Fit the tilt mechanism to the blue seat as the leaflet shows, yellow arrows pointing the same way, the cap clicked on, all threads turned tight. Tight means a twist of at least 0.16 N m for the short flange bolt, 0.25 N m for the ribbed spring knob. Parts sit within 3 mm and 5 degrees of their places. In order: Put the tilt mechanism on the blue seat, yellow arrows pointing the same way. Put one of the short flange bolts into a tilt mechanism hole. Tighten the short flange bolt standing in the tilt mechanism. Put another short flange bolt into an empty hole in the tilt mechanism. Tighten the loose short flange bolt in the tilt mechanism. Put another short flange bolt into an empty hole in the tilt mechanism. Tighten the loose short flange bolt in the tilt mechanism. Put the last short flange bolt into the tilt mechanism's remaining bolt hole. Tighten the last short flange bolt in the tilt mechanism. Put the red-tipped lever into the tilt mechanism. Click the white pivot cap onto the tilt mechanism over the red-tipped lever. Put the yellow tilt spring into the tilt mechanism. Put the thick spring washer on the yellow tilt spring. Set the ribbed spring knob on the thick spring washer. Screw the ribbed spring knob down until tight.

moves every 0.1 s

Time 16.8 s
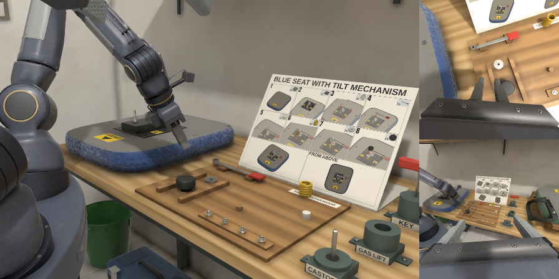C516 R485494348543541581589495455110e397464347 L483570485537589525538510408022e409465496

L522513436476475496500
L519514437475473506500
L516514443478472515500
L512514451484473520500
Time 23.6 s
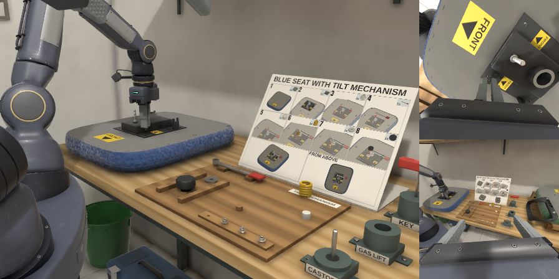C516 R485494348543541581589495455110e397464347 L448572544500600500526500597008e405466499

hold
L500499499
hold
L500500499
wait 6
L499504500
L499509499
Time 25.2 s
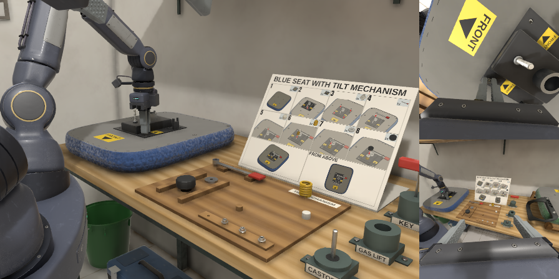C516 R485494348543541581589495455110e397464347 L448577544500600500526500597008e408468501

L500503500500523500500
L500502500500544500500
L500502500500554500500
L500502499500556500500
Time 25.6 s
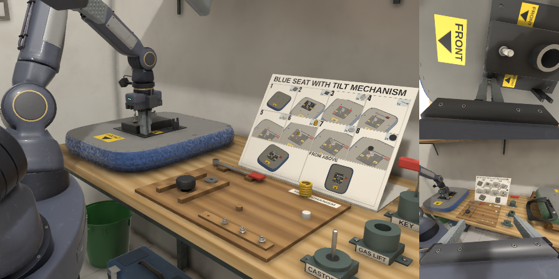C516 R485494348543541581589495455110e397464347 L448578544500600500571500570008e407468502

L500501499500557500500
L500501499499558500500
L500501499499557500500
L500501499500557500500
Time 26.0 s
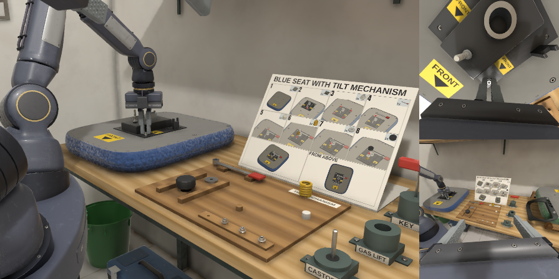C516 R485494348543541581589495455110e397464347 L448578544500600500600500503008e405468503

L500501499500555500500
L500501499500557500500
L500501499500555500500
L499501499500553500500
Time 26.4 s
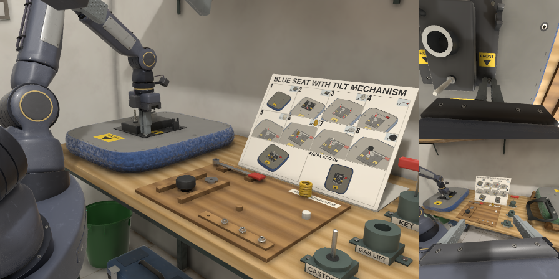C516 R485494348543541581589495455110e397464347 L448578544500600500563500422008e403469504

L499501499500551500500
L499501499500551500500
L499501499500551500500e495502506
L499501499500550500500
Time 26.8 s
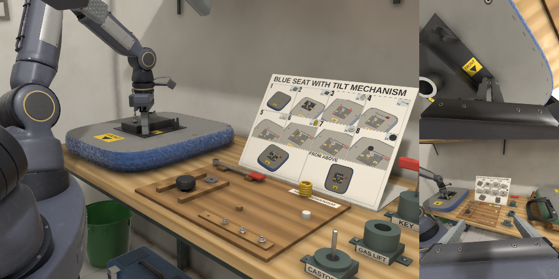C516 R485494348543541581589495455110e397464347 L448578544501600500492500400008e401469506

L499501499500550500500
L499500500500551501500
L499500500500551500500
L499500500500551500500
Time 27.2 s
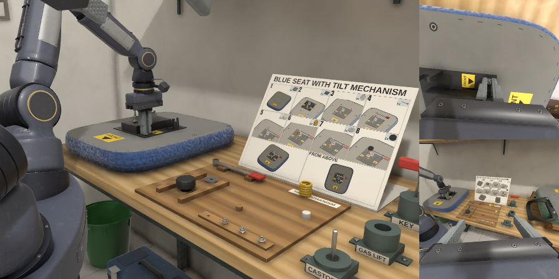C516 R485494348543541581589495455110e397464347 L448578544500600500433500426008e400470507

L499500500500550500500
L500500500501550500500
L500500500501550500500
L500500500500547500500
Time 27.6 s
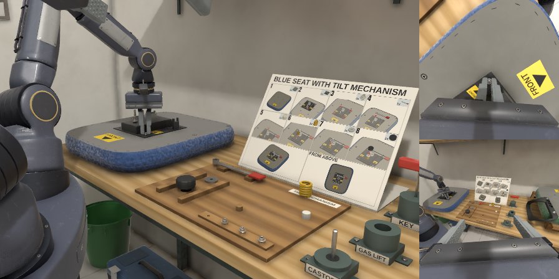C516 R485494348543541581589495455110e397464347 L448578544500600500400500492008e399470508

L500500500500529499500
hold
L500500500500502500500
hold
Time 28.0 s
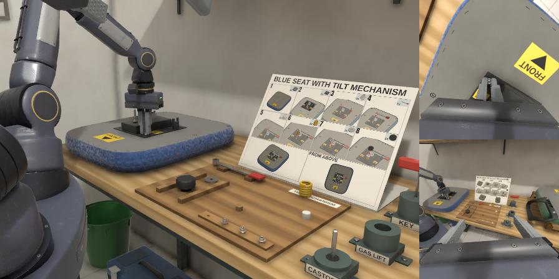C516 R485494348543541581589495455110e397464347 L448578544500600500404500527008e398471509

hold
L500500500500499500510
L500500500500499500506
hold
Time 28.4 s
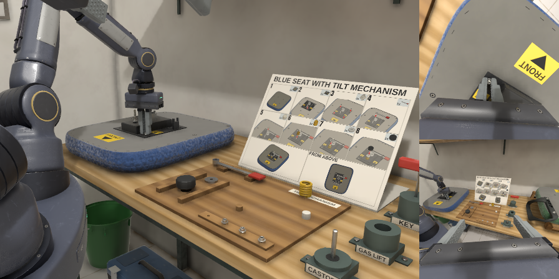C516 R485494348543541581589495455110e397464347 L448578544500600500404500527008e398471509

hold
hold
hold
L499499499500497500500
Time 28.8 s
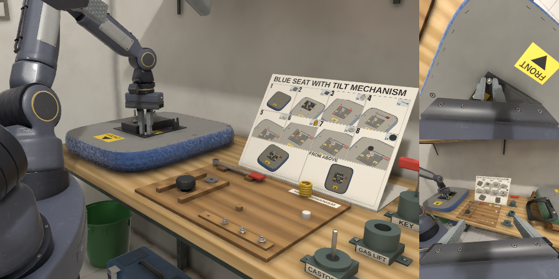C516 R485494348543541581589495455110e397464347 L448578544500600500404500527014e399471509

L499499499500478500500
L499499500500457500500
L500499500500448500500
L500499500500446500500
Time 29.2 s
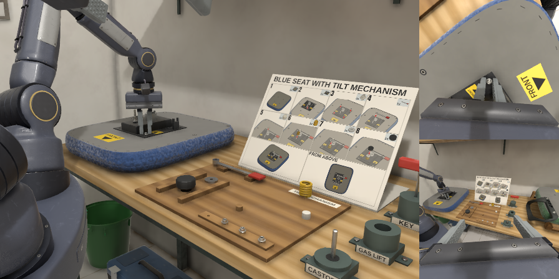C516 R485494348543541581589495455110e397464347 L448578544500600500401500485014e399470508

L500499500500445500500
L499500500500445500500
L499500500500446500500
L500499499500446500500
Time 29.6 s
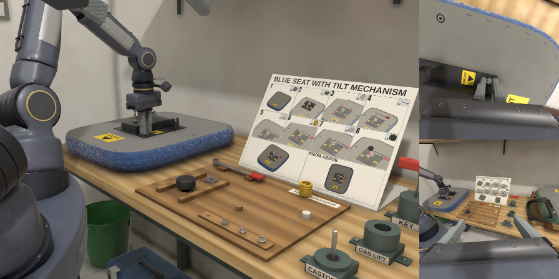C516 R485494348543541581589495455110e397464347 L448578544500600500452500412014e401469506

L500499499500446500500
L499500499500446500500
L499500500500446500500
L500499500500445500500
